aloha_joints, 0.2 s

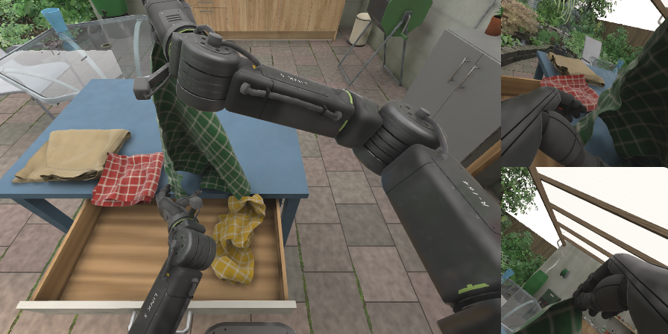R joints 83 7 -70 103 3 -66 69, 559 159 1213, 73 39 -56, 49 27 83, 0, tips 12 39 105, 18 44 106, 4 38 105, -10 39 103, -23 40 92. L joints -13 7 -26 127 -57 -71 130, 457 182 875, 89 -14 -42, -15 -99 0, 71, tips 12 3 105, 18 -81 106, 4 -82 105, -10 -82 102, -23 -79 90. Torso joints 697. Base. Head 0 50. Camera 130 1 1363, 64 0 -77, 0 -100 0
[-0.224, 0.129, -0.448, 2.225, -0.990, -1.232, 2.271, 0.88, 0.012, 0.003, 0.105, 0.018, -0.081, 0.106, 0.004, -0.082, 0.105, -0.010, -0.082, 0.102, -0.023, -0.079, 0.090, 1.455, 0.127, -1.218, 1.798, 0.056, -1.155, 1.207, 0.00, 0.012, 0.039, 0.105, 0.018, 0.044, 0.106, 0.004, 0.038, 0.105, -0.010, 0.039, 0.103, -0.023, 0.040, 0.092, 0.697, 0.000, 0.000, 0.000, 0.000, 0.871]

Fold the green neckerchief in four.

[-0.198, 0.122, -0.438, 2.203, -0.976, -1.227, 2.263, 0.89, 0.012, 0.002, 0.105, 0.018, -0.080, 0.106, 0.004, -0.082, 0.105, -0.011, -0.081, 0.102, -0.023, -0.082, 0.089, 1.455, 0.127, -1.218, 1.798, 0.056, -1.155, 1.207, 0.00, 0.015, 0.055, 0.098, 0.017, 0.032, 0.101, 0.004, 0.034, 0.103, -0.010, 0.039, 0.103, -0.023, 0.040, 0.092, 0.698, 0.000, 0.000, 0.000, -0.003, 0.871]
